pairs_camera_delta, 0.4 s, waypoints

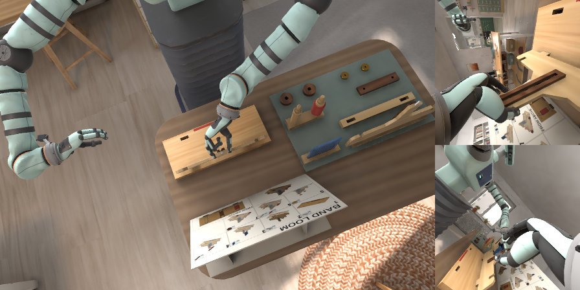R -342 -18 956, 73 -6 68, 58 -47 -66, 30, tips 12 18 104, 18 61 105, 3 61 105. L 14 21 972, 31 86 41, 93 -36 5, 20, tips 12 -19 104, 13 -64 105, 5 -38 52. Base. Camera 1117, -10 -30 -95

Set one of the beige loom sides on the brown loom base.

R: position x=+0 y=+0 z=+0 grip=+1 thumb thumb_x=+1 thumb_y=+0 thumb_z=+0 index index_x=+0 index_y=+0 index_z=+0 middle middle_x=+0 middle_y=+1 middle_z=-1 | L: position x=-10 y=-24 z=+9 rotation rx=-8.2 ry=+3.0 rz=-0.5 grip=-15 thumb thumb_x=+7 thumb_y=-41 thumb_z=-20 index index_x=+8 index_y=+47 index_z=-25 | base forward=+0 left=+0 turn_left=+0.0
